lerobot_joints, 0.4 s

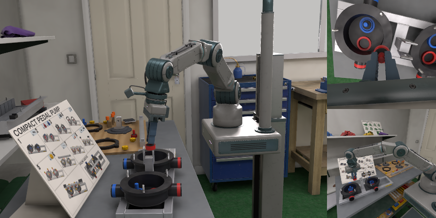R joints -64 51 -14 51 4 73 44, 449 573 1062, 17 2 -98, 20 -98 1, 11. Torso joints 545. Base. Camera 452 1627 1399, -5 -97 -22, -100 6 -4
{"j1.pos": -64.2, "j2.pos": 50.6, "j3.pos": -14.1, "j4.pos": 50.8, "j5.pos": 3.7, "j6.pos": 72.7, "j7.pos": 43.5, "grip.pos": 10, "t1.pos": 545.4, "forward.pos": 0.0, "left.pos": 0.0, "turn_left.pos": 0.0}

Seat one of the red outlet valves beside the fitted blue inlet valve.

{"j1.pos": -65.2, "j2.pos": 63.4, "j3.pos": -13.2, "j4.pos": 36.4, "j5.pos": 4.2, "j6.pos": 74.3, "j7.pos": 47.5, "grip.pos": 0, "t1.pos": 545.5, "forward.pos": 0.0, "left.pos": 0.0, "turn_left.pos": 0.0}
